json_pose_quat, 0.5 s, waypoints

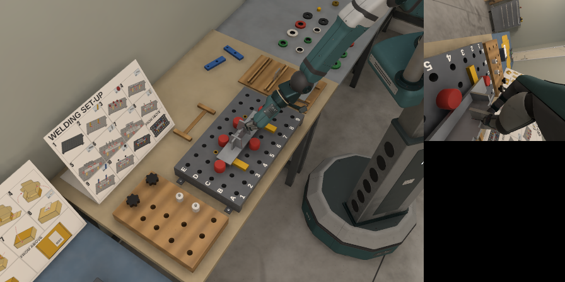R 22 668 966, 42 42 -80, -67 74 4, 0, tips 16 37 124, 16 53 125, 7 45 63. Base. Camera -792 1014 2050, 58 -15 -80, -25 -97 0
{"arm": {"position": [0.022, 0.668, 0.966], "rotation": [0.287, -0.333, 0.889, 0.131], "gripper": 0.000, "thumb": [0.016, 0.037, 0.124], "index": [0.016, 0.053, 0.125], "middle": [0.007, 0.045, 0.063]}, "base": [0.000, 0.000, 0.000]}

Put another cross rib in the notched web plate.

{"arm": {"position": [0.022, 0.668, 0.953], "rotation": [0.287, -0.327, 0.890, 0.137], "thumb": [0.017, 0.049, 0.120], "index": [0.019, 0.041, 0.121]}}
